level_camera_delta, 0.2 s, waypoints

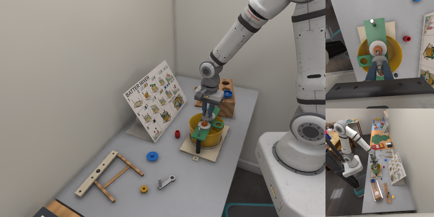R 161 579 720, 0 100 0, -86 0 52, 17. Base. Camera 741, -4 60 80, 100 7 0

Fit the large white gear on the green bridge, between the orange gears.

R500508500500499500483 B499500500
